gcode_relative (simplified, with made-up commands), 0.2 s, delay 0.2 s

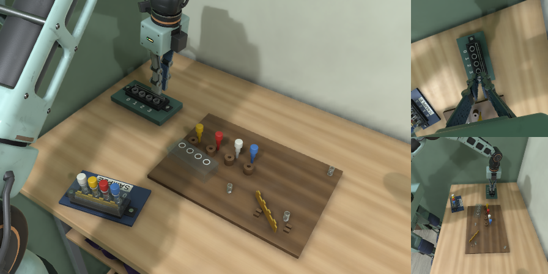R 608 190 90, 1 15 -99, 100 -7 0, 9. Base. Camera -22 -306 676, 63 36 -69, 52 -85 3

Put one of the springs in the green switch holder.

G91 G1 X2.0 Y30.3 Z-5.5 A1.1 B0.0 C0.0 S0.0
